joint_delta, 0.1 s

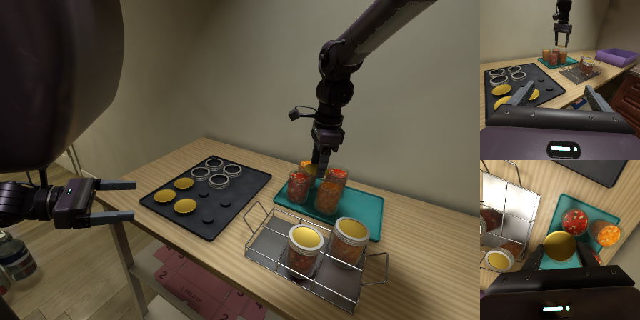R joints 38 97 -70 97 -57 2 20, 306 -550 155, 0 0 -100, 95 -32 0, 66. L joints 36 48 -110 109 16 18 30, 248 -63 154, 12 -98 -18, -99 -12 0, 100. Torso joints 933. Base. Camera -192 -202 476, 85 -21 -48, -22 -98 3

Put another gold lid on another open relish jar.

R492497493474514512480498 L500500500500500499500500 B500500500
